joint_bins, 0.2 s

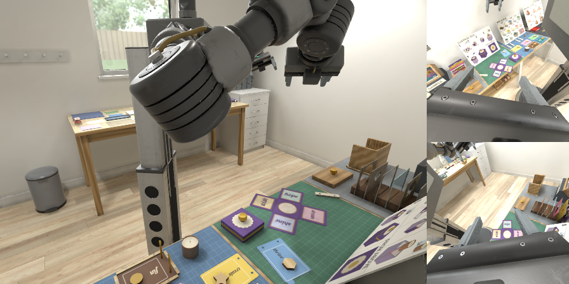R joints 43 73 -12 125 -67 38 -108, 407 -292 460, 14 85 -51, 99 -15 2, 72. L joints 26 68 4 142 -59 31 -116, 349 226 450, 13 -89 -43, -93 5 -37, 100. Torso joints 876. Base. Camera 241 -913 524, -11 93 -35, 99 11 -1

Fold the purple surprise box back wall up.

132 116 106 116 117 115 101 90 150 106 92 128 111 105 123 232 128 128 128 128
